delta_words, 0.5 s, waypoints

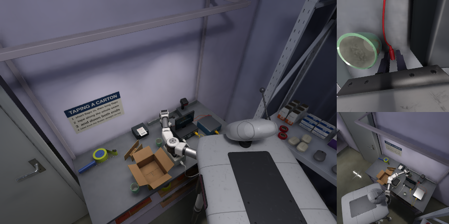R -31 1240 1099, 6 100 6, 69 0 -72, 18. Base. Camera 1253, -1 68 74, 100 1 0

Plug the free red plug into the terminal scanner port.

R left 1 up 17 near 2 tipright 1 close 18 B500500500
